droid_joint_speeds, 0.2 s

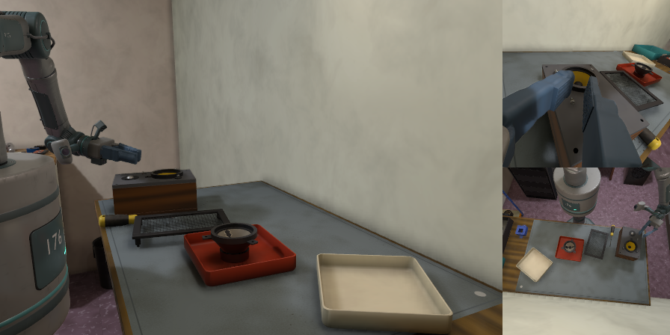R joints -91 75 68 -62 96 -29, 236 561 947, 89 -41 -20, -42 -90 -6, 18. Torso joints 280. Base. Camera 365 -644 1140, 18 96 -19, 98 -19 -2

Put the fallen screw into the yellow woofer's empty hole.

[-0.08, 0.17, 0.09, -0.39, 0.14, -0.12, 0.80, 0.000, 0.000, 0.000, 0.00]
